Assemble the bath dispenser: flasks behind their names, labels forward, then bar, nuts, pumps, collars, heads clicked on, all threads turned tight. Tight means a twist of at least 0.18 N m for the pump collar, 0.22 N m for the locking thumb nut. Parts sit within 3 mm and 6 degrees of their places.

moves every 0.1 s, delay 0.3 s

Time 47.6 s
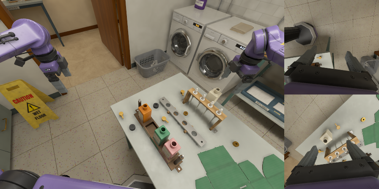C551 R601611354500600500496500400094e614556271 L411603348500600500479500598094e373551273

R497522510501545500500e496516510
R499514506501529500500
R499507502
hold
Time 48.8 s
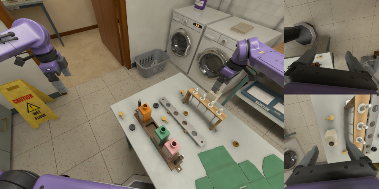C551 R599624361500600501417500444075e610563278 L411603348500600500479500598094e373551273

R500534500
R500525500
R500515500
R500505500501500499500
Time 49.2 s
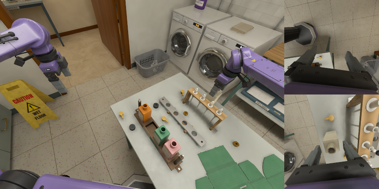C551 R599633361500600499417499444072e610567279 L411603348500600500479500598094e373551273

hold
R499500500500500500460
R500500500500500500460
R500500500500500500460
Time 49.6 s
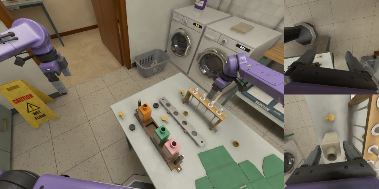C551 R599640361500600500417500444072e610570279 L411603348500600500479500598094e373551273

hold
hold
hold
R500500500500500500460
R500500500500500500490
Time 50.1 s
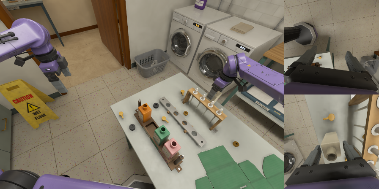C551 R599640361500600500417500444072e610570279 L411603348500600500479500598094e373551273

R500500500500500500490
R500500500500500500490
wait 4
R500489500
R500476500
R500458500
R499444499
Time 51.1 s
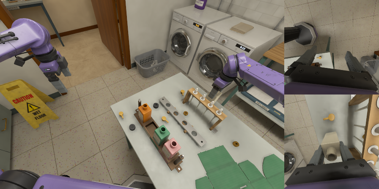C551 R599640361500600500417500444050e610570279 L411603348500600500479500598094e373551273

R499430499500499500500
R499422499
R497419499500498500500
R492424496500495500500
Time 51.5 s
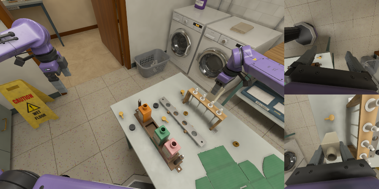C551 R599629361500600500417500444050e610565278 L411603348500600500479500598094e373551272

R479444490499480500500
R465466483499463500500
R451486477499449500500
R444495473500443500500
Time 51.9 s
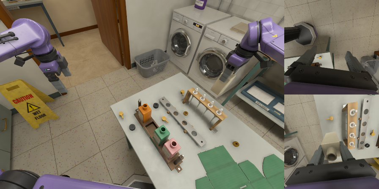C551 R598607361500600500418500443050e608554277 L411603348500600500479500598094e373551273

R441499472500441500500
R440500471500441501500
R440500471499441501500
R440500471499441501500
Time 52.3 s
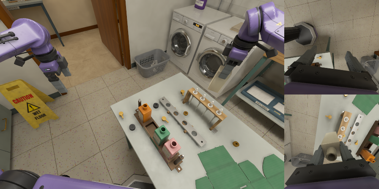C551 R587595355501600500447500415050e608549274 L411603348500600500479500598094e373551273

R440500471500441500500
R440500471500441500500
R439500471500441500500
R439500471500441501500
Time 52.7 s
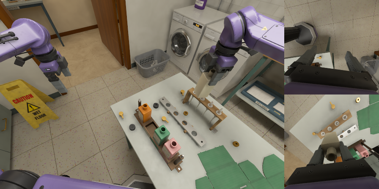C551 R567595346500600500512500401050e608546273 L411603348500600500479500598094e373551273

R440500471500441501500
R440500471500441501500
R441500471499441500500
R441500472499441500500e472495518
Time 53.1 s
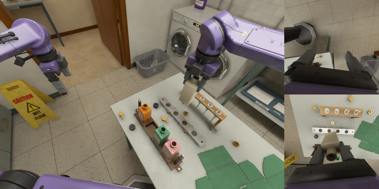C551 R545595335501600500577500436050e604543276 L411603348500600500479500598094e373551273

R442502472499441500500e471498519
R446507475500444501500e472501518
R459526481500458501500
R474547487500474501500
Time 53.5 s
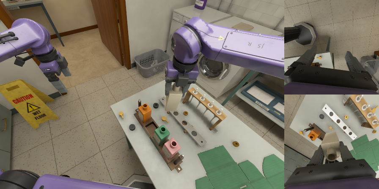C551 R528595327500600500600500490050e596541280 L411603348500600500479500598094e373551273

R488566494500488501500
R496572498
R500564499
R500549499
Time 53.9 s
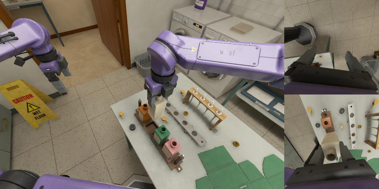C551 R511599319500600500588499547050e588543287 L411603348500600500479500598094e374551273

R500528499500500500500
R500513499
hold
hold
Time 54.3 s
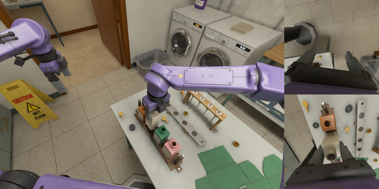C551 R509623318500600500585500553050e587553291 L411603348500600500479500598094e373551272

hold
hold
hold
R500507500
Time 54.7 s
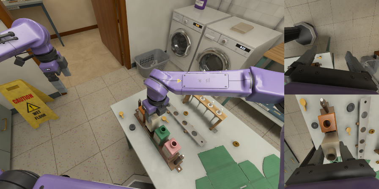C551 R509627318500600500585500553050e587554292 L411603348500600500479500598094e373551273

R500514500
R500520500
R500521501
R500522500
R500522500
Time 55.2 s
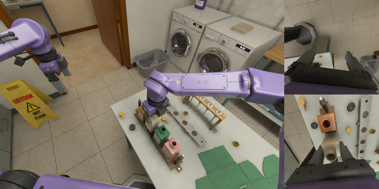C551 R509629318500600500585500553050e587555292 L411603348500600500479500598094e373551273

R500516500
hold
hold
hold
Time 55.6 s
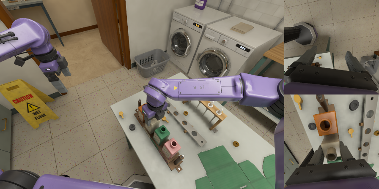C551 R509637318500600500585500553050e586559293 L411603348500600500479500598094e373551273

R500500500500500500516
hold
hold
hold
R500498499
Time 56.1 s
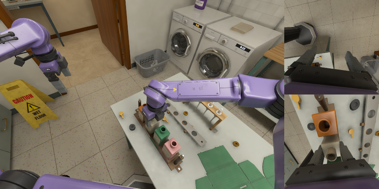C551 R509638318500600500585500553055e586560294 L411603348500600500479500598094e373551273

R500488499
R501474500500500500528
R501458500
R505449502
R524457509
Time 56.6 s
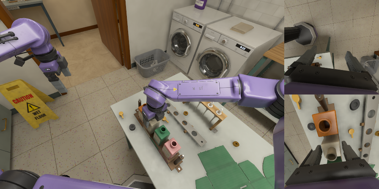C551 R509637318500600500585500553066e586559294 L411603348500600500479500598094e373551273

R548472518
R569488526500500500500
R578497529
R579507529
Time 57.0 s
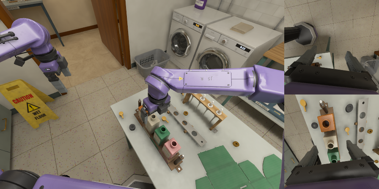C551 R511623319500600500585500553094e589552290 L411603348500600500479500598094e374551273

R574519527
R556539521
R537555514
R518558506
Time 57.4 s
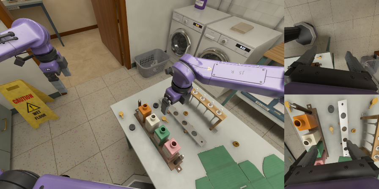C551 R531620327499600500585501553094e603552281 L411603348500600500479500598094e373551273

R508548503
R502529500
hold
hold
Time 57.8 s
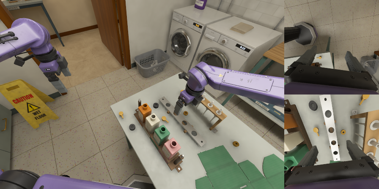C551 R549635333499600500585501553094e609559278 L411603348500600500479500598094e373551273

hold
hold
R500509500500500500470
R500519500500500500460
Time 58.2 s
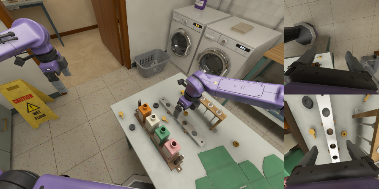C551 R550642333500600500585500553094e609562279 L411603348500600500479500598094e373551273

R500527500500500500479
R500530500
R500529500
R500526500
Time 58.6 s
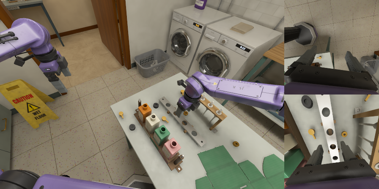C551 R550644333500600500585500553054e609563279 L411603348500600500479500598094e373551273

R500523500
R500521500
R500515499
hold
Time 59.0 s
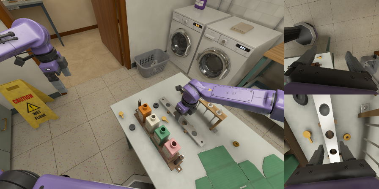C551 R550654333500600500585500553052e607567281 L411603348500600500479500598094e373551273

hold
R500500500500500500460
R500499500500500500460
R500500500500500500460
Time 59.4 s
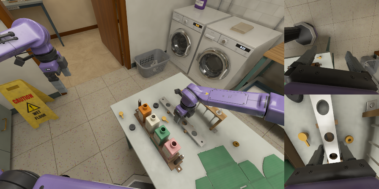C551 R550659333500600500585500553052e607570282 L411603348500600500479500598094e373551273

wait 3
R500487500
R499473500
R497452499
R494436496
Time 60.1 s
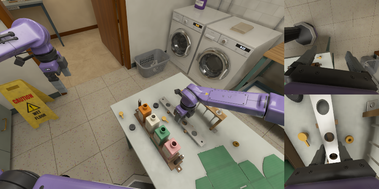C551 R550659333500600500585500553041e607570282 L411603348500600500479500598094e373551273

R489423493
R481419488e500466490
R466430478e493471497
R452446470
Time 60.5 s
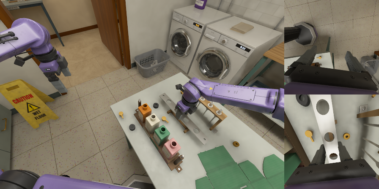C551 R549650333500600500585500553041e608564280 L411603348500600500479500598094e373551272

R450468468
R457484473
R473495482
hold
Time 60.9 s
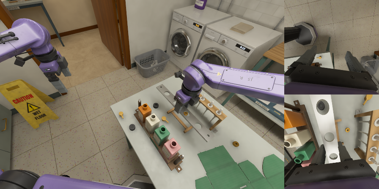C551 R540624327500600500585500553041e606554278 L411603348500600500479500598094e373551273

hold
hold
hold
hold
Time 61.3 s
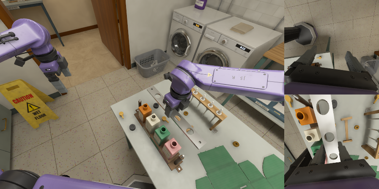C551 R529621320500600500585500553041e602552281 L411603348500600500479500598094e374551273

R490500494
R481500489
R471501482
R467501479
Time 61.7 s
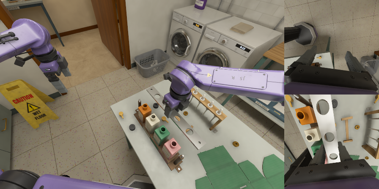C551 R529621320500600500585500553041e602552281 L411603348500600500479500598094e373551273

R467504479500500499500
R472507482
R481511488
R491514494
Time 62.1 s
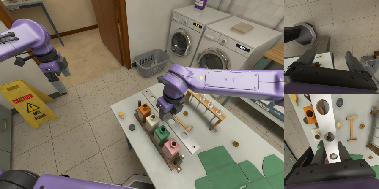C551 R523621316500600500585500553041e598551284 L411603348500600500479500598094e373551273

R498515498
R500516499
R500516500
R500517500500500500500
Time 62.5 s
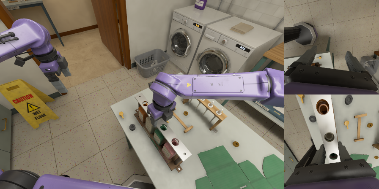C551 R514624311501600500585499553041e593552288 L411603348500600500479500598094e374551273

R500512500
hold
hold
R500500500
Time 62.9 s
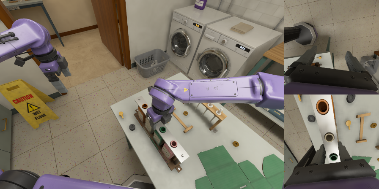C551 R514629311501600500585499553041e592555290 L411603348500600500479500598094e373551273

hold
hold
R500501500500500500517
hold
hold
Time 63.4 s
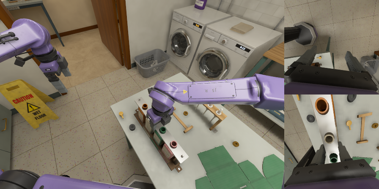C551 R514632311501600500585499553041e592556290 L411603348500600500479500598094e373551273

hold
R500493500
R500481500
R506469504500496500536
R517462512498491498500
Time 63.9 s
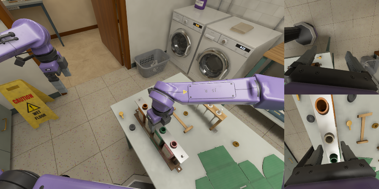C551 R514632311501600500585499553058e592556290 L411603348500600500479500598094e373551273

R533466524495482496500
R549476537493474494500
R561490547492468492500
R568501551492464490500
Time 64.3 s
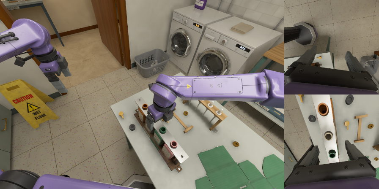C551 R515626311501600500584499555085e593552288 L411603348500600500479500598094e373551273

R567516550492462488500
R562534546493460487500
R551552539495460486500
R540566531497462487500
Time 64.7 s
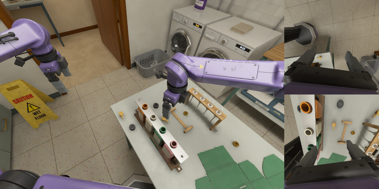C551 R533618326510599493560499580094e596547284 L411603348500600500479500598094e373551273

R529566522498468488500
R520556515499475491500
R512538509500483494500
R505521504501490497500
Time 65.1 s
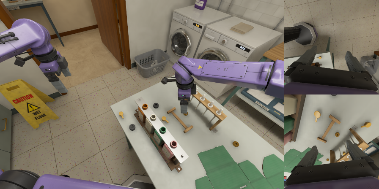C551 R551632339527596494520500598094e593550287 L411603348500600500479500598094e373551273

hold
hold
hold
hold
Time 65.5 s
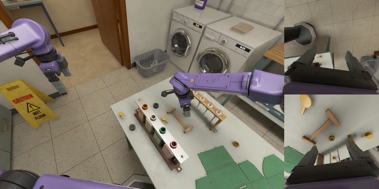C551 R556647343535594501497500600094e590556291 L411603348500600500479500598094e373551272

R503509500500500500463
R507518500500500500460
R511529500500500500461
R513533501
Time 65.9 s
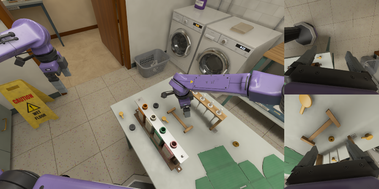C551 R556648343535593502496500600094e590556291 L411603348500600500479500598094e373551273

R513532501
R511527500
R506516500
R503508500
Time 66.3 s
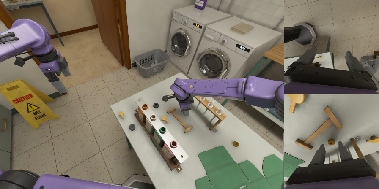C551 R560657344536593502496500600043e590560292 L411603348500600500479500598094e373551273

hold
R500500499500500499460
R500500499500500499460
R500500499500500500462
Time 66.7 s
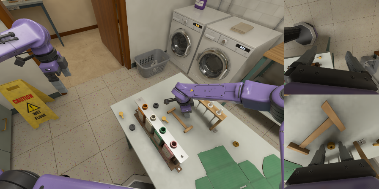C551 R562662344535593502496500600043e591564292 L411603348500600500479500598094e373551273

R500500500
hold
hold
R499488500500499500500
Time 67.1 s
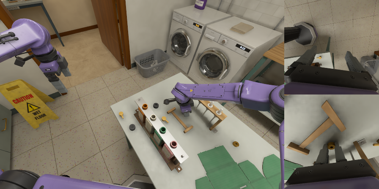C551 R562662344536593502496500600024e591564293 L411603348500600500479500598094e373551273

R498475500500497500500
R493455501500487500500
R488439502500475500500
R482426503500465500500
R476420503500458499500
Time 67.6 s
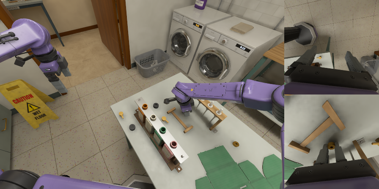C551 R562659343536593502495500600024e591562292 L411603348500600500479500598094e373551272

R465422502500453499500e504460478
R451429502500450499500
R434446501500449500500
R421463501500449500500
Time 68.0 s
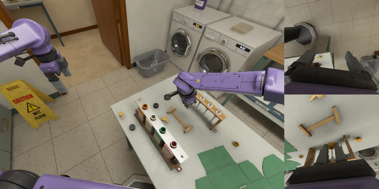C551 R557638345533593514462499593024e594549286 L411603348500600500479500598094e373551273

R412481500500451500500
R409492499500453500500
R408498499500456500500
R412500498500458501500
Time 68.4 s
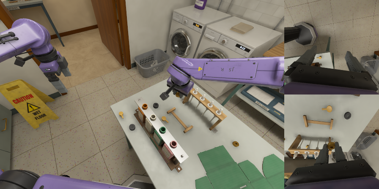C551 R537618345520593530418500557024e591539283 L411603348500600500479500598094e373551273

R426500498500465501500
R444501498500473501500
R467501499500484501500
hold
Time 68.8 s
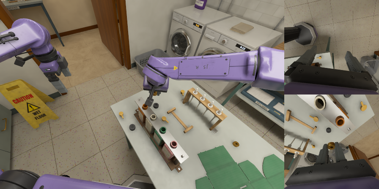C551 R508615345504593536400501509024e578540289 L411603348500600500479500598094e373551273

hold
R500500500
hold
hold
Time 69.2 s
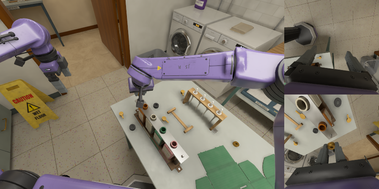C551 R494615344495593536401500485024e571542292 L411603348500600500479500598094e374551273

R500509500
R500518500
R500525500
R500524500500498500500
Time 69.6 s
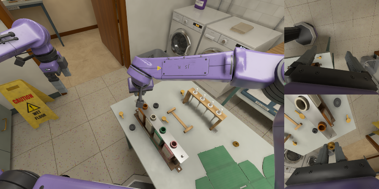C551 R493616344494593535401500484024e571542292 L411603348500600500479500598094e373551273

R500519500500490500500
R500513499500483500500
R500507499500484500500
R501503499500490500500
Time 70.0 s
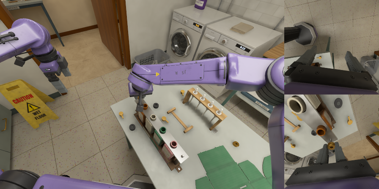C551 R493622344494593535401500484024e570545294 L411603348500600500479500598094e373551273

R500501500
hold
hold
hold
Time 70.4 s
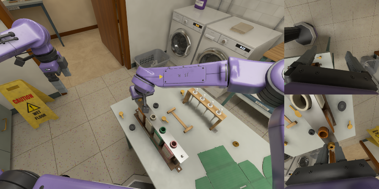C551 R493626344488593534405500468024e572548294 L411603348500600500479500598094e373551273

R500503500
R500506500
hold
R500504500500500500511
hold
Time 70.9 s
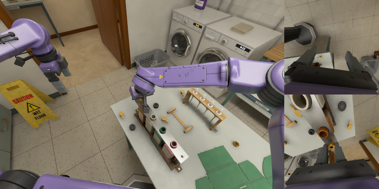C551 R493626344488593534405500468024e573548294 L411603348500600500479500598094e373551273

hold
hold
R501500500498500500500
R501501500490500497500
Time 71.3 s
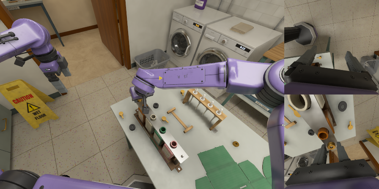C551 R493627344488593534405500468035e572548295 L411603348500600500479500598094e373551273

R501503499481500493500
R500504498474500490500
R499503498472500490500
R499501498479500494500
